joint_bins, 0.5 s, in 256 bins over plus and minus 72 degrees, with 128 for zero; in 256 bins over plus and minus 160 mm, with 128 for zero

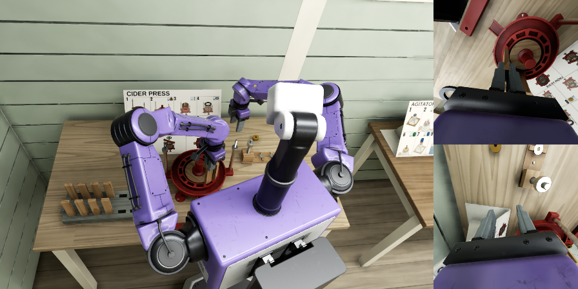R joints 107 37 50 80 89 76 102, 580 -260 163, 0 0 -100, -100 0 0, 45. L joints 125 1 54 104 -39 -63 16, 394 -39 214, 0 1 -100, 98 17 0, 11. Torso joints 802. Base. Camera -198 320 1198, 53 -34 -78, -43 -90 9

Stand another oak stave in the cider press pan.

128 128 128 128 128 128 128 123 128 127 128 127 128 129 129 0 128 128 128 128
